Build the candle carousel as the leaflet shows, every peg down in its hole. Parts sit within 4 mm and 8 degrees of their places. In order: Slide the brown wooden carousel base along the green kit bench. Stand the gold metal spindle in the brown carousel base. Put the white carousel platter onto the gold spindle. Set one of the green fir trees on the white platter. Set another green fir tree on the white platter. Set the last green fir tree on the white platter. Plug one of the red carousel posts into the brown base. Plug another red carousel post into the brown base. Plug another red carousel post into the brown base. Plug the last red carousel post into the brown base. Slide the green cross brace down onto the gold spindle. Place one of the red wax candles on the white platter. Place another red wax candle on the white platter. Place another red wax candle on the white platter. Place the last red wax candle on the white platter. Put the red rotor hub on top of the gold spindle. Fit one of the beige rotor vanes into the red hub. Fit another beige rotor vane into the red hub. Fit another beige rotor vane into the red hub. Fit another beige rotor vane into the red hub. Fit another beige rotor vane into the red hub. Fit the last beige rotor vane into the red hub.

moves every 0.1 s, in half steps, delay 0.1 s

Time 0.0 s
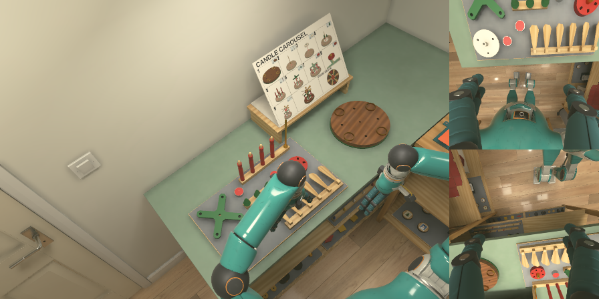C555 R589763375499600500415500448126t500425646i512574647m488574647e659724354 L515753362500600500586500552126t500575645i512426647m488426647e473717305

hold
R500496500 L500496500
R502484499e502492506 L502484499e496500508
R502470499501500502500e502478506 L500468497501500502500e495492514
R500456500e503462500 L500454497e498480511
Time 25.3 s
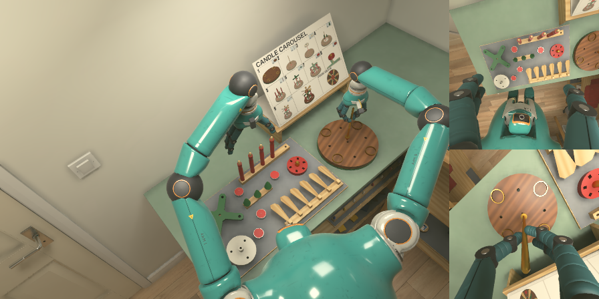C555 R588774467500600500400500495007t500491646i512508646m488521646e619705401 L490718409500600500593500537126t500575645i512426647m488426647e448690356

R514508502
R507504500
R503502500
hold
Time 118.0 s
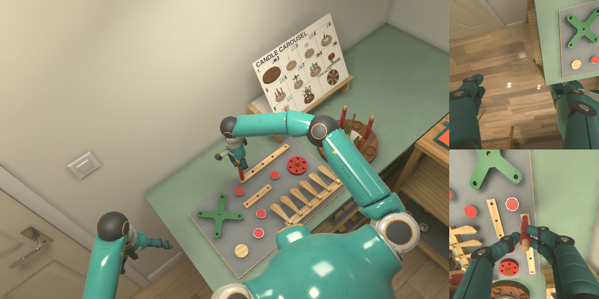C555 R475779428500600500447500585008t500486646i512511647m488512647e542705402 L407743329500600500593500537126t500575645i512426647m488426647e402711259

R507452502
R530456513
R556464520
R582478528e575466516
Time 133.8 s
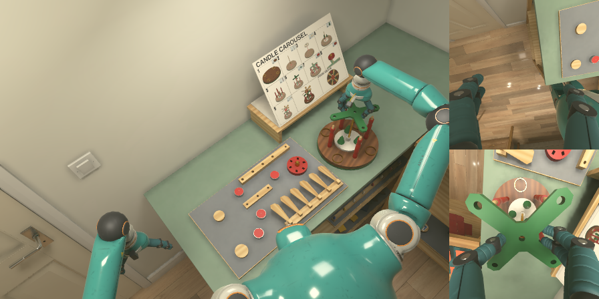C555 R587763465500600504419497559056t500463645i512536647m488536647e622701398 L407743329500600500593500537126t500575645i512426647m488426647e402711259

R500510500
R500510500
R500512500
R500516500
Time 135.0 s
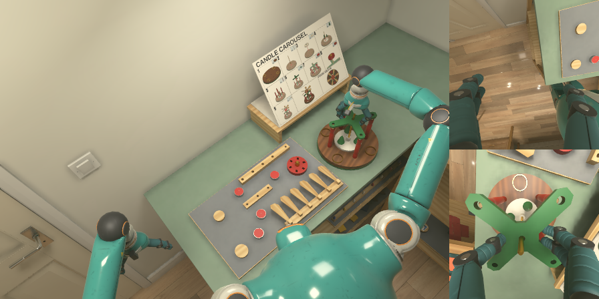C555 R587775466500600504419498559056t500463645i512536647m488536647e622704399 L407743329500600500593500537126t500575645i512426647m488426647e402710259

R500520500
R499516498
R497510500
R500504500
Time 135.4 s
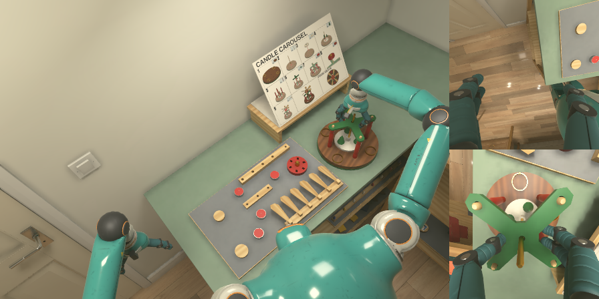C555 R587779466500600504419497559056t500463645i512536647m488536647e622705400 L407743329500600500593500537126t500575645i512426647m488426647e402710259

hold
hold
R503502500
R506502501
hold
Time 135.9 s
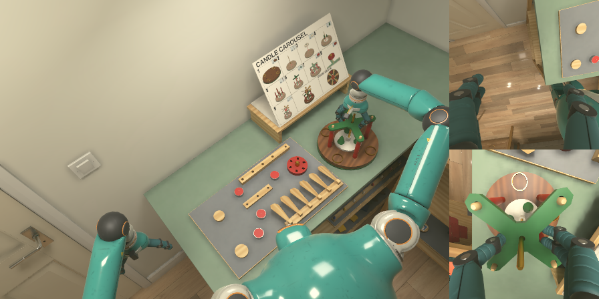C555 R587779466500600504419497559056t500463645i512536647m488536647e622705400 L407743329500600500593500537126t500575645i512426647m488426647e402710259

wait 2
Rt500501500i500499500m500499500
Rt500499500i500499500m500499500
Rt500499500i500501500m500501500
Rt500498500i500502500m500503500
Rt500497500i500504500m500504500
Rt500493500i500508500m500508500
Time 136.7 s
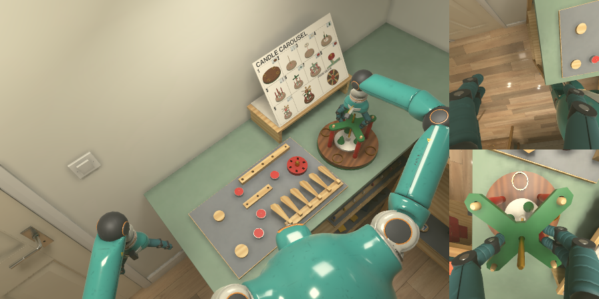C555 R587779466500600504419498559061t500460646i512538647m488538647e622705400 L407743329500600500593500537126t500575645i512426647m488426647e402710259

Rt500493500i500508500m500508499
Rm500505499
Ri500502500
hold
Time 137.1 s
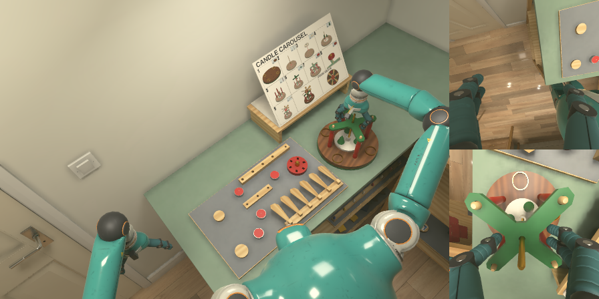C555 R588779466500600504419498559076t500453646i512546647m488546647e622705400 L407743329500600500593500537126t500575645i512426647m488426647e402710259

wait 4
R500486500
R500464500
R492450493
R479446479
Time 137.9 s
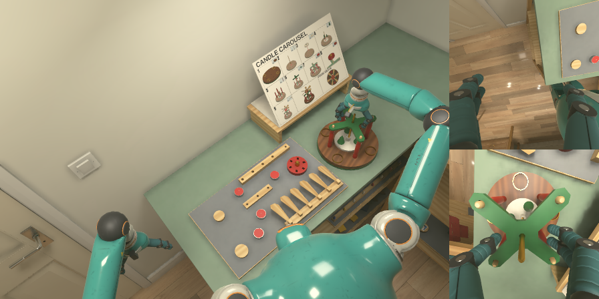C555 R587775466500600504419498559076t500453646i512546647m488546646e622703399 L407743329500600500593500537126t500575645i512426647m488426647e402710259

R458466461500498500500
R438496442e502480489
R426520428499496498500
R422528424
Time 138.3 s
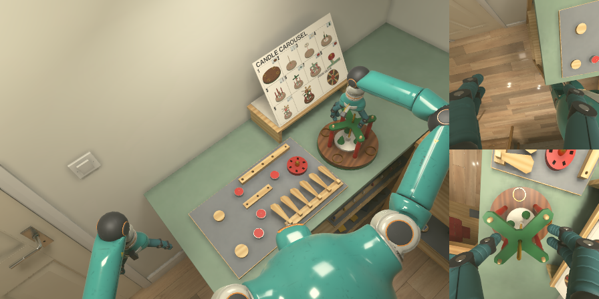C555 R577770456500600504418497558076t500453646i512546647m488546646e623700396 L407743329500600500593500537126t500575645i512426647m488426647e402710259

R420528425500496500500
R420528425
R423528425500498500500e468484511
R423528425500496500500e456482515
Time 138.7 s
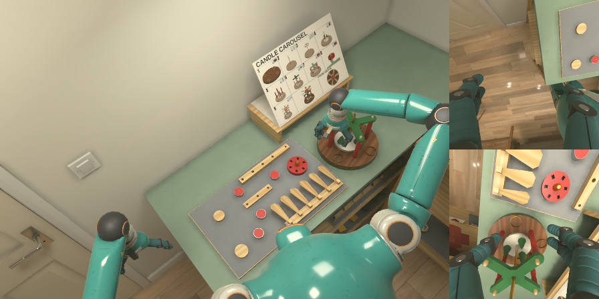C555 R560776440501600504417498556076t500453646i512546647m488546646e618698398 L407743329500600500593500537126t500575645i512426647m488426647e402710259

R423528425e452488519
R422528424498498501500e446490521
R423526425498496501500e437486520
R422528426
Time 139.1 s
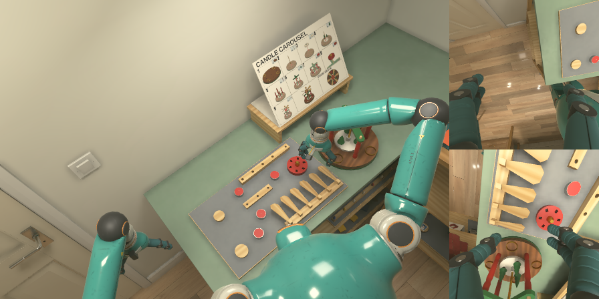C555 R543782423501600504416498554076t500453646i512546647m488546646e606695402 L407743329500600500593500537126t500575645i512426647m488426647e402711259

R422528426500498500500
R420528425500496500500
R422528424e404494513
R423528425500498500500e399496506
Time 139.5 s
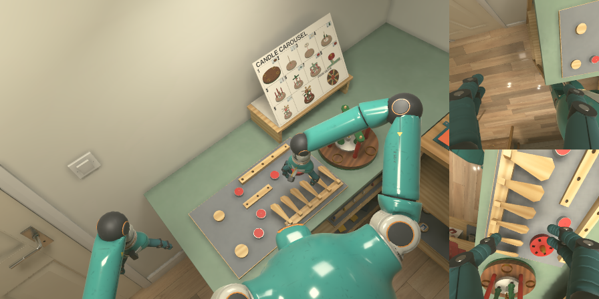C555 R526788407502600505414499552076t500453646i512546647m488546646e587693406 L407743329500600500593500537126t500575645i512426647m488426647e402711259

R423528425500496500500e398502502
R422528426e392506494
R422530426498498501500e393512488
R422528426500498500500e394516483
